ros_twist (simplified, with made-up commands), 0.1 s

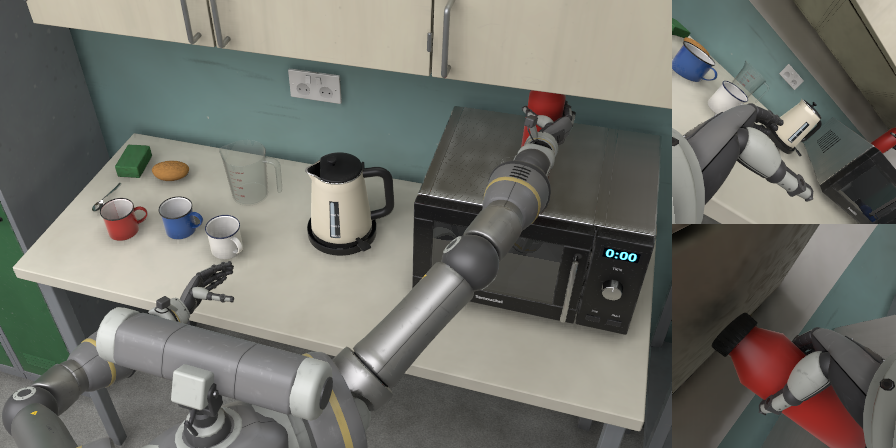R 516 -891 438, 96 -27 -1, -27 -96 -1, 65, tips 12 -2 105, 17 76 106, 3 75 105, -11 76 102, -23 77 91. L 641 -178 145, -30 -95 1, -95 30 -4, 81, tips 13 11 103, 17 -89 104, 4 -90 105, -11 -90 103, -23 -86 87. Camera -548 60 1368, 68 -29 -67, -43 -90 -5

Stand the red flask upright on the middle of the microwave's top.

right_twist: {linear: {x: -0.012, y: -0.037, z: -0.035}, angular: {x: 0.00, y: 0.00, z: -0.08}}
right_gripper: {position: 0.050}
right_thumb: {thumb_x: 0.000, thumb_y: 0.000, thumb_z: 0.000}
right_index: {index_x: 0.000, index_y: 0.000, index_z: 0.000}
right_middle: {middle_x: 0.000, middle_y: 0.000, middle_z: 0.000}
right_ring: {ring_x: 0.000, ring_y: 0.000, ring_z: 0.000}
right_little: {little_x: 0.001, little_y: 0.011, little_z: 0.000}
left_twist: {linear: {x: 0.000, y: 0.000, z: 0.000}, angular: {x: 0.00, y: 0.00, z: 0.00}}
left_gripper: {position: 0.081}
left_thumb: {thumb_x: 0.000, thumb_y: 0.000, thumb_z: 0.000}
left_index: {index_x: 0.000, index_y: 0.000, index_z: 0.000}
left_middle: {middle_x: 0.000, middle_y: 0.000, middle_z: 0.000}
left_ring: {ring_x: 0.000, ring_y: 0.000, ring_z: 0.000}
left_little: {little_x: 0.000, little_y: 0.000, little_z: 0.000}
